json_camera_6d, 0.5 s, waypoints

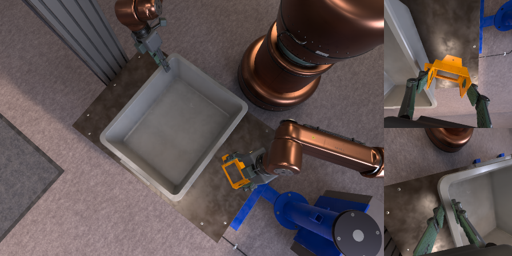R -119 -262 927, 29 41 86, 73 48 -48, 23. L 157 163 794, -29 33 90, 45 88 -17, 91. Camera 1485, 0 -20 -98
{"right": {"position": [-0.119, -0.262, 0.927], "rotation": [0.615, -0.772, 0.159, 0.732, 0.485, -0.478], "gripper": 0.023}, "left": {"position": [0.157, 0.163, 0.794], "rotation": [0.845, -0.352, 0.403, 0.448, 0.878, -0.171], "gripper": 0.091}}

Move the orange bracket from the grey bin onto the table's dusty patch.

{"right": {"position": [-0.119, -0.262, 0.927], "rotation": [0.612, -0.774, 0.160, 0.735, 0.484, -0.475], "gripper": 0.000}, "left": {"position": [0.175, 0.209, 0.911], "rotation": [0.846, -0.355, 0.399, 0.449, 0.876, -0.173], "gripper": 0.082}}
